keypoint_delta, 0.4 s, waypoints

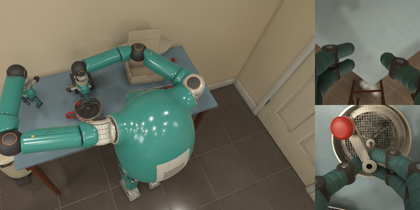R -265 1148 745, 1 100 -7, -54 6 84, 6, tips 0 -12 145, 12 11 146, -12 11 146. L -493 1074 655, -2 100 1, 89 3 -45, 32, tips 0 25 146, 12 -24 147, -12 -24 147. Base. Camera 2129, 9 84 54, 99 -11 0

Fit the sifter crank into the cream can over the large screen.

R499509500498500505505499494t500509496i500493497m500490496 L500500500t500500500i500500500m500500500 B500500500
